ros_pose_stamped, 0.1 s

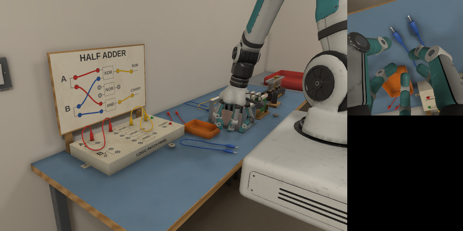R 386 -210 86, 13 5 -99, 92 37 14, 53, tips 0 -47 146, 22 -7 147, 17 23 146, -17 23 147, -21 -7 146. Base. Camera 24 591 440, 56 -75 -35, -80 -61 1
pose: {position: {x: 0.3859, y: -0.2101, z: 0.0856}, orientation: {x: 0.560, y: 0.825, z: 0.058, w: 0.040}}
gripper: {position: 0.0532}
thumb: {thumb_x: 0.0000, thumb_y: -0.0468, thumb_z: 0.1465}
index: {index_x: 0.0216, index_y: -0.0069, index_z: 0.1468}
middle: {middle_x: 0.0169, middle_y: 0.0230, middle_z: 0.1465}
ring: {ring_x: -0.0168, ring_y: 0.0231, ring_z: 0.1468}
little: {little_x: -0.0213, little_y: -0.0071, little_z: 0.1463}
base: {forward: 0.0000, left: 0.0000, turn_left: 0.000}

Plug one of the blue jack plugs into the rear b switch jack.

pose: {position: {x: 0.3859, y: -0.2105, z: 0.0823}, orientation: {x: 0.562, y: 0.824, z: 0.058, w: 0.040}}
thumb: {thumb_x: 0.0000, thumb_y: -0.0471, thumb_z: 0.1472}
index: {index_x: 0.0215, index_y: -0.0065, index_z: 0.1464}
middle: {middle_x: 0.0170, middle_y: 0.0231, middle_z: 0.1464}
ring: {ring_x: -0.0163, ring_y: 0.0229, ring_z: 0.1462}
little: {little_x: -0.0218, little_y: -0.0066, little_z: 0.1469}
base: {forward: 0.0000, left: -0.0001, turn_left: 0.000}
